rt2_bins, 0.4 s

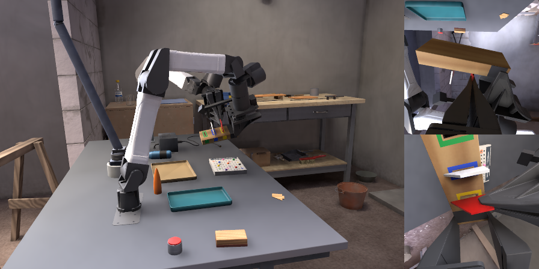R 418 -103 173, 26 45 -85, -9 89 45, 50. L 374 -88 197, 4 -96 -27, 99 -1 17, 1. Camera 176 -1145 404, 12 97 -23, 99 -13 -3

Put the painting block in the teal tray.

0 126 130 128 129 130 129 121 126 132 128 128 125 130 255
